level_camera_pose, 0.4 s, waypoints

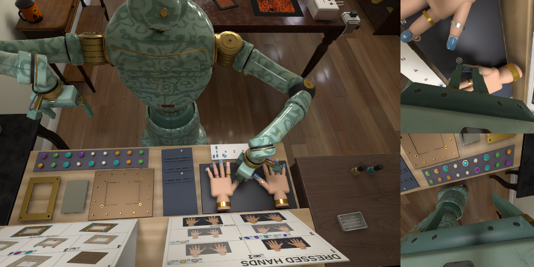R -389 650 407, 1 100 2, -100 1 -6, 110. L 201 834 266, -10 98 -14, -56 -17 -81, 25. Base. Camera 1682, 5 88 47, 100 -5 0
R403662352501600502400501494110 L550708316490598486444483419025 B500500500

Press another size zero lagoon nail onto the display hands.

L550707317496600496443494418025
